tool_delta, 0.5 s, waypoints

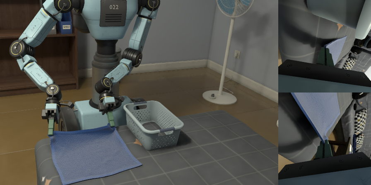R -347 704 1169, 11 58 -81, 9 -82 -57, 3. L -89 709 1287, 27 68 -68, 25 -73 -63, 3. Camera 761, 2 38 92, 100 -6 0

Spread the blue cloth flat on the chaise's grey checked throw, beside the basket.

R493470492504500500497 L500467494505503497498
